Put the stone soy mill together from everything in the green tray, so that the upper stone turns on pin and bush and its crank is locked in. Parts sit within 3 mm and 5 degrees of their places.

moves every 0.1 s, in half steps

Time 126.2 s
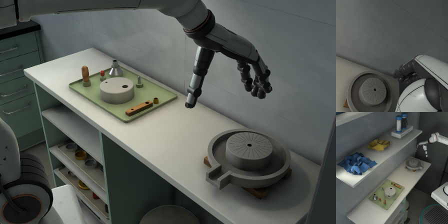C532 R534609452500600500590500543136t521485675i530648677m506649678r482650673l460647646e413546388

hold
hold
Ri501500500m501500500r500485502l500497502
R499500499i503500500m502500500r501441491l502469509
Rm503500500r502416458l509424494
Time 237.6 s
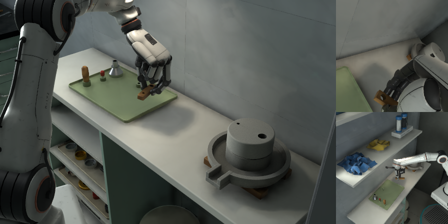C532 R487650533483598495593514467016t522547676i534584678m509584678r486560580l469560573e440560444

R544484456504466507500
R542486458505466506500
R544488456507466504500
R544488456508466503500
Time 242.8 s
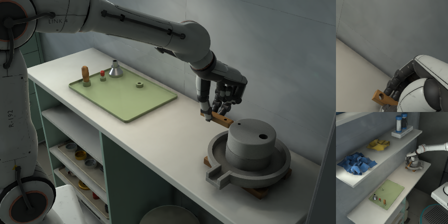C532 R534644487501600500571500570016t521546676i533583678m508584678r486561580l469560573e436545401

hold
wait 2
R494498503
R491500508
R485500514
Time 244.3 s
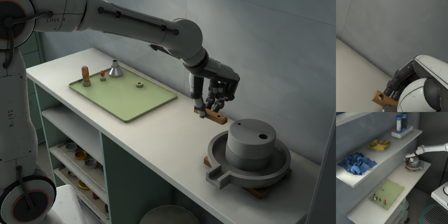C532 R530644491501600500571500570014t520547676i533582677m508584678r486561580l469560573e435545401

R504498493501504499500
R506498492501504499500
R506498492501504499500
R506498492501504499500
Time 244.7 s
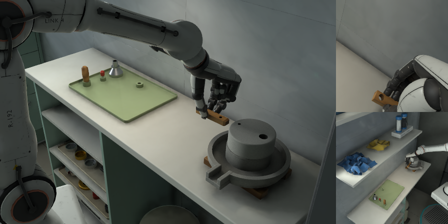C532 R531644490502600501573498568014t520547676i533582677m508584678r486561580l469560573e435545401

R506498492
R506500492501502499500
R507500493501504499500
R506498492
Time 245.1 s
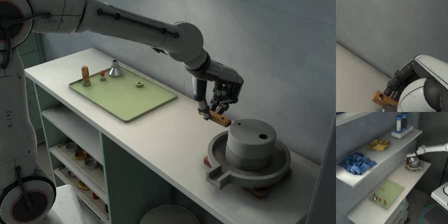C532 R532644489502600502575497566014t520547676i533582677m508584678r486561580l469560573e434545401

R507498490
R507498490
R507498490
R507498490
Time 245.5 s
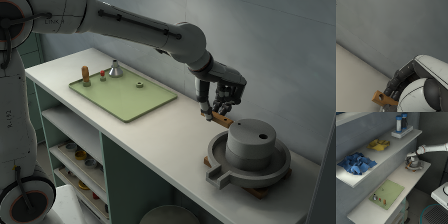C532 R534644487502600502575497566014t520547676i533582677m508584678r486561580l469560573e435545401

R507498490
R507498490
R499498499
Rt503523492m500488494
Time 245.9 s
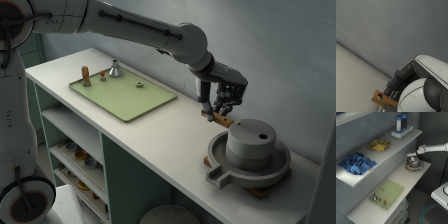C532 R534644487502600502575497566014t520547676i533582677m509584678r486561580l469560573e435545401

hold
hold
hold
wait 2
R503498494
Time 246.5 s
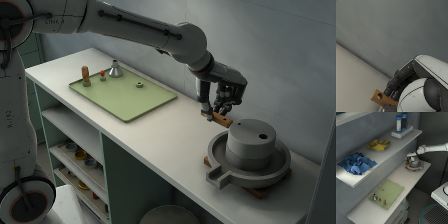C532 R534644487502600502575497566013t521548676i533582677m510583677r486561580l469560573e435545401

R506498492
R507500490
R507500490
R509498489
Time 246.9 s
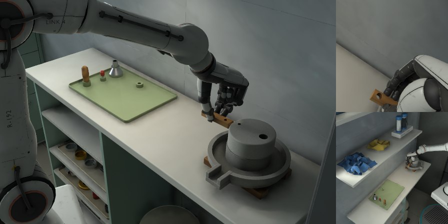C532 R535644486502600502575497566013t523548676i533582677m510583677r486561580l469560573e435545401

R510498488
R510498488
R510498488
R509496486
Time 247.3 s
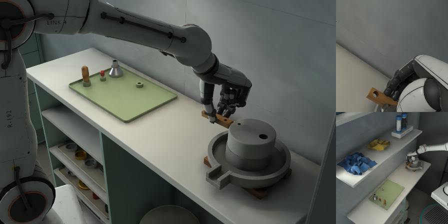C532 R537644484502600502575497566014t523547676i533582678m510583677r486561580l469560573e436545401

R509498486
R510498488
R510498488
R510496488
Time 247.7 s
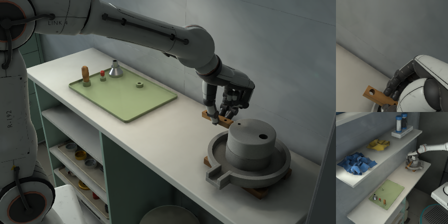C532 R539644482502600502575497566015t523546676i534583678m510584677r486561580l469560573e436545401

R510496488
R510498488
R510498488
hold
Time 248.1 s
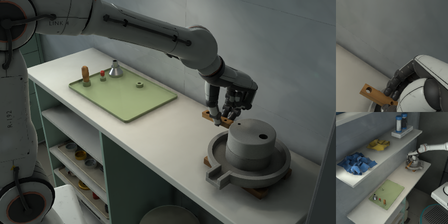C532 R540644481502600502575497566016t523546676i534583678m510583677r486561580l469560573e436545401

hold
Rt499524492m499489495
hold
R500498497500500500500
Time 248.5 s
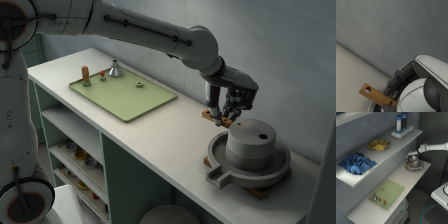C532 R540644481502600502575497566015t523546676i534583678m510583677r486561580l469560573e436545401

hold
hold
hold
R500498497
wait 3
Rt499523493i498489496
Rt499511497i499495498m499495498
R503498494t501500500i500501500m500500501
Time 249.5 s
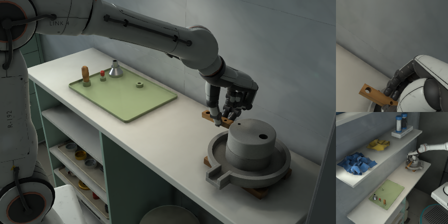C532 R540644481502600502575497566016t522545677i533583678m510584677r486561580l469560573e436545401

R503498494500500497500t500499500m500501500
Rt500499500i500502500m500502500
R499498499500500500500t500499500i500502500m500502499
Rt500497500i500503500m500503500
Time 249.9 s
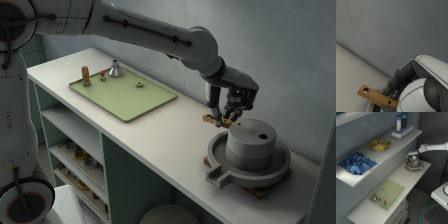C532 R541644480503600502575497566021t523544677i534586678m510586678r486561580l469560573e436545401

Rt499495500i500507500m500507500r501498506l499500503
Rt499497500r501498505l500497507
Rm499504500r501496506l501495506
R500498497r499498507l502497506
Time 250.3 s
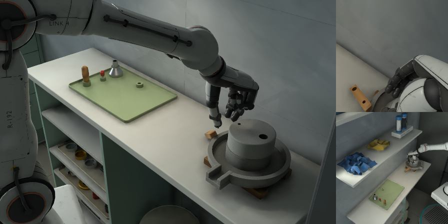C532 R541644480503600502575497566031t522540677i534592678m510593678r487558585l469557578e436545401

Ri500501500l501500502
Rr499501505l501500502
R499492499r500500503l500500503
R499482499t500501500r500500503l501499504
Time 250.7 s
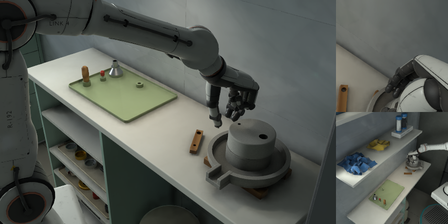C532 R541644480503600502575497566032t522540677i534593678m509593678r486557592l470556582e436545401

R494470503t500503500m500499500l500500502
R488464511t500509498i500497499m500497499r500501498l501500499
R475466526500498500500t500503499i500499500m500499500r500501500l501500500
R459472541500496500500t499498500i500499500r500500501l500500501
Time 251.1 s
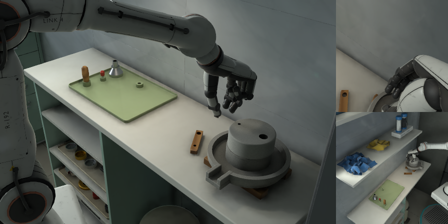C532 R538637483503600502575497566023t522546675i534591677m509591677r486558592l470556583e434545400

R443476559500490500500i500500501
R433480571500486500500
R427488577499484501500
R427492580499484501500
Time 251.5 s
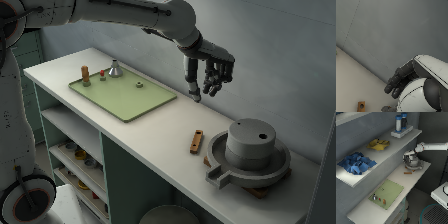C532 R524633498503600501568497573028t521541676i534592678m509591678r486557594l469555585e432545399

R427496580501482501500
R425498578501482501500
R425498578501482501500
R425500578503482503500
